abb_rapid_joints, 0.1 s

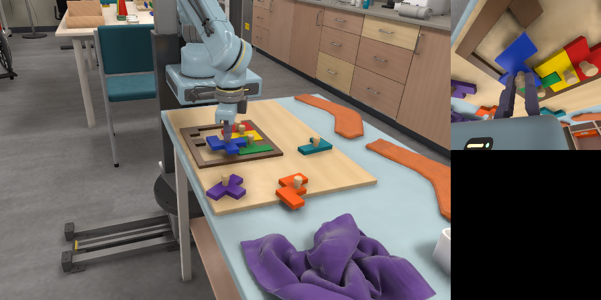R joints 29 53 34 90 -52 57 -59, 627 -79 61, 0 0 -100, -89 45 0, 16. Torso joints 470. Camera 1371 -343 437, -83 29 -47, 32 95 1
MoveAbsJ [28.9,52.7,34.4,89.9,-51.9,57.3,-58.8], vmax, fine, tool0;
g_MoveTo 15.9;
Set_torso [469.9];

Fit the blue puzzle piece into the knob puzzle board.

MoveAbsJ [28.5,53.4,34.0,90.0,-52.1,56.4,-58.1], vmax, fine, tool0;
g_MoveTo 0.0;
